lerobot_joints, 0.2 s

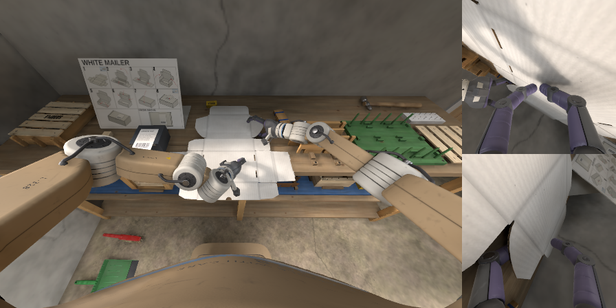R joints 55 18 -56 48 -27 6 34, 644 -97 41, 62 66 -42, 18 41 90, 40, tips 0 -29 146, 0 28 147. L joints 68 8 -104 98 -26 -69 70, 453 -23 22, 74 -28 -61, -11 84 -53, 3, tips 0 9 145, 0 -11 147. Torso joints 472. Base. Head 0 52. Camera 99 -1 534, 61 0 -79, 0 -100 0
{"right_j1.pos": 54.8, "right_j2.pos": 18.0, "right_j3.pos": -56.3, "right_j4.pos": 48.4, "right_j5.pos": -26.8, "right_j6.pos": 6.3, "right_j7.pos": 33.6, "right_grip.pos": 32, "right_thumb_x.pos": 0.0, "right_thumb_y.pos": -29.2, "right_thumb_z.pos": 146.1, "right_index_x.pos": 0.0, "right_index_y.pos": 27.8, "right_index_z.pos": 146.6, "left_j1.pos": 67.8, "left_j2.pos": 7.6, "left_j3.pos": -103.6, "left_j4.pos": 98.1, "left_j5.pos": -25.8, "left_j6.pos": -68.9, "left_j7.pos": 69.7, "left_grip.pos": 2, "left_thumb_x.pos": 0.0, "left_thumb_y.pos": 8.7, "left_thumb_z.pos": 144.7, "left_index_x.pos": 0.0, "left_index_y.pos": -10.7, "left_index_z.pos": 147.0, "t1.pos": 472.0, "forward.pos": 0.0, "left.pos": 0.0, "turn_left.pos": 0.0, "pan.pos": 0.0, "tilt.pos": 52.1}

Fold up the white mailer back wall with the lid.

{"right_j1.pos": 54.9, "right_j2.pos": 18.0, "right_j3.pos": -56.3, "right_j4.pos": 48.2, "right_j5.pos": -26.9, "right_j6.pos": 6.3, "right_j7.pos": 33.6, "right_grip.pos": 32, "right_thumb_x.pos": 0.0, "right_thumb_y.pos": -29.2, "right_thumb_z.pos": 145.8, "right_index_x.pos": 0.0, "right_index_y.pos": 27.9, "right_index_z.pos": 146.5, "left_j1.pos": 69.0, "left_j2.pos": 7.0, "left_j3.pos": -108.0, "left_j4.pos": 97.3, "left_j5.pos": -20.9, "left_j6.pos": -68.4, "left_j7.pos": 70.1, "left_grip.pos": 5, "left_thumb_x.pos": 0.0, "left_thumb_y.pos": 11.4, "left_thumb_z.pos": 146.6, "left_index_x.pos": 0.0, "left_index_y.pos": -10.6, "left_index_z.pos": 147.0, "t1.pos": 471.8, "forward.pos": 0.1, "left.pos": 0.0, "turn_left.pos": 0.0, "pan.pos": -0.1, "tilt.pos": 52.1}
